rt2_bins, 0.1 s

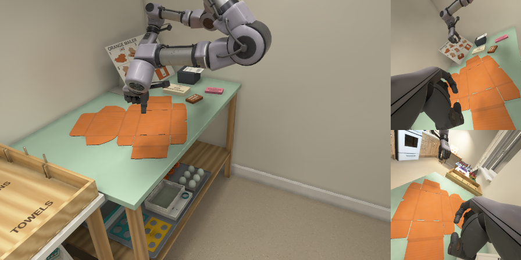R 394 -298 959, -9 4 -99, 14 99 3, 10, tips 16 29 108, 22 63 109, 5 44 74, -11 40 66, -27 37 60. L 179 165 955, 11 -13 -99, -66 73 -17, 10, tips 16 -29 109, 22 -64 109, 5 -44 75, -11 -40 66, -27 -38 59. Base. Camera -334 928 1430, 32 -78 -53, -93 -37 -1

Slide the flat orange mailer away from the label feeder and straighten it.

0 128 125 127 135 122 139 230 128 128 128 128 128 128 128 128 128 128 128 128 128 128 128 129 128 128 128 128 128 229 128 128 128 128 128 128 128 128 128 128 128 128 128 128 128 128 128 128
